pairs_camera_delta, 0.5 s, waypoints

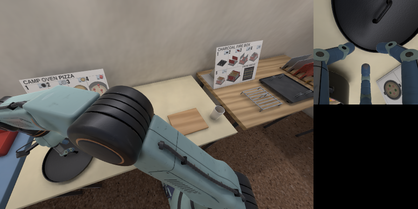R -392 177 483, 1 60 80, -38 -74 56, 44, tips 0 -30 147, 26 15 147, -26 15 146. Base. Camera 620, 0 -61 -79

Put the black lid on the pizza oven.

position x=-69 y=+36 z=+18 rotation rx=+0.0 ry=+1.7 rz=+4.2 grip=-1 index index_x=+0 index_y=+0 index_z=-1 middle middle_x=+0 middle_y=+0 middle_z=+0 | base forward=+0 left=+0 turn_left=+0.0
